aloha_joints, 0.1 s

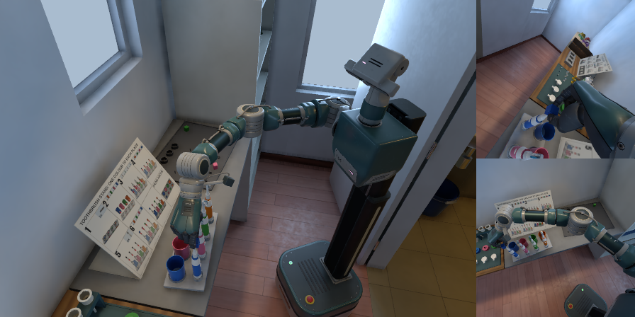R joints 93 6 -84 49 103 -60 -22, 685 132 233, 1 5 -100, 46 89 5, 4, tips 16 34 124, 16 62 125, 6 45 63, -10 43 56, -22 42 51. Torso joints 715. Base. Camera 749 643 1002, -26 -70 -66, -94 33 2
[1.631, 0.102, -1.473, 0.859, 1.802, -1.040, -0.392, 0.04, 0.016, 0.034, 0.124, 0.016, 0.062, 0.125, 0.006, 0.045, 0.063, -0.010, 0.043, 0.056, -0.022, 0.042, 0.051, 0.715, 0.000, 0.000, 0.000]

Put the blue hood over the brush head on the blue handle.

[1.635, 0.081, -1.487, 0.830, 1.788, -1.065, -0.397, 0.00, 0.018, 0.052, 0.117, 0.019, 0.044, 0.118, 0.006, 0.045, 0.063, -0.010, 0.043, 0.056, -0.021, 0.041, 0.052, 0.715, 0.000, 0.000, 0.000]
